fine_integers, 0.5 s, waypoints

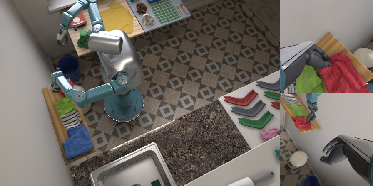R 340 -331 1112, 0 0 -100, 94 35 0, 15, tips 15 32 124, 21 62 125, 4 62 125. L 516 -37 961, -26 -1 -97, -97 -1 26, 0, tips 13 -39 125, 21 -52 126, 3 -50 125. Base. Camera 257 864 2539, -19 -35 -92, -91 41 3
34018,-33114,111242,-17933,-25739,-12,1507,1479,3173,12416,2094,6198,12500,404,6163,12509,51640,-3667,96134,20930,-20675,-2657,0,1343,-3879,12520,2076,-5160,12593,326,-4969,12468,0,0,0

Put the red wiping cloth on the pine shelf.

34012,-33116,111225,-17924,-25735,-19,1484,1506,3206,12430,2090,6116,12525,406,6169,12506,55654,-3625,95586,20876,-20605,-2861,0,1846,-6931,11167,1878,-3189,11655,437,-4170,12011,-9,11,2
